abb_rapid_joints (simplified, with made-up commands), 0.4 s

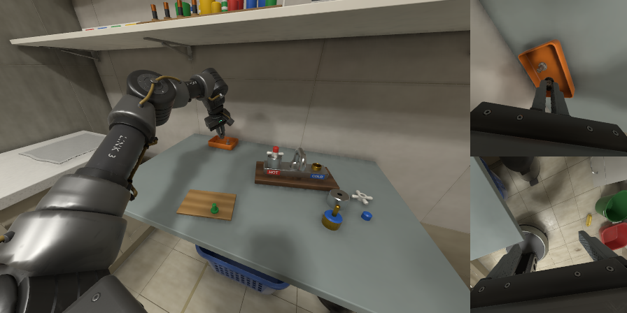R joints -14 141 31 118 -68 46 148, 400 -376 118, 0 0 -100, 0 -100 0, 110. L joints 124 29 -137 50 -63 23 -3, 732 486 77, 44 16 -89, -82 47 -32, 10. Torso joints 464. Base. Head 31 29. Camera 128 47 366, 75 44 -49, 51 -86 0
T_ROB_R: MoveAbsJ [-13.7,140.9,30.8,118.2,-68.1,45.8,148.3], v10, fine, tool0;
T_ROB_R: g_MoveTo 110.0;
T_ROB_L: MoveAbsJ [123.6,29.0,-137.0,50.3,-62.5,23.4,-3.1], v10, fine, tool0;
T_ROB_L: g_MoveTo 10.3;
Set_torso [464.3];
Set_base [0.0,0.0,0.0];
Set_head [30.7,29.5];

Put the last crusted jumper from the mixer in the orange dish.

T_ROB_R: MoveAbsJ [-13.7,140.9,30.8,118.3,-68.1,45.8,148.3], v10, fine, tool0;
T_ROB_L: MoveAbsJ [119.7,30.6,-132.0,44.6,-61.0,18.5,-14.2], v100, fine, tool0;
T_ROB_L: g_MoveTo 0.0;
